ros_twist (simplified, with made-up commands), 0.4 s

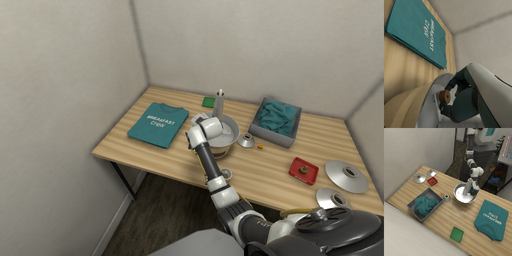R 581 -303 146, 27 -41 -87, 94 32 15, 11, tips 14 28 124, 16 65 124, 7 43 69, -10 40 61, -21 40 56. Base. Head -23 46. Camera 66 -35 751, 64 -27 -72, -39 -92 0

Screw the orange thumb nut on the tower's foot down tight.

twist: {linear: {x: 0.004, y: -0.002, z: 0.001}, angular: {x: 0.27, y: -0.02, z: -1.70}}
gripper: {position: 0.000}
thumb: {thumb_x: 0.000, thumb_y: 0.000, thumb_z: 0.000}
index: {index_x: 0.000, index_y: 0.000, index_z: 0.000}
middle: {middle_x: 0.000, middle_y: 0.000, middle_z: -0.010}
ring: {ring_x: 0.000, ring_y: 0.002, ring_z: -0.009}
little: {little_x: -0.001, little_y: 0.000, little_z: -0.007}
cmd_vel: {linear: {x: 0.000, y: 0.000}, angular: {z: 0.000}}
head: {pan: 0.00, tilt: 0.00}
